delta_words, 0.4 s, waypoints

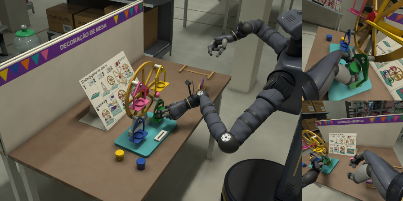R 351 735 1616, -39 73 -56, -87 -10 48, 20, tips 15 29 124, 24 64 126, 6 64 125, -10 40 66, -21 39 59. L 57 947 1369, -73 51 46, 52 -2 85, 35, tips 15 -21 124, 24 -71 125, 6 -72 125, -10 -43 56, -22 -42 51. Base. Camera 1049, 0 54 84, 100 0 0

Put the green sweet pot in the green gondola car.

R right 0 open 1t500500500i500501500m500500500r500500500l500500500 L left 10 down 12 away 6 tipaway 0 close 15t501487498i499507499m500506498r500500500l500500500 B500500500
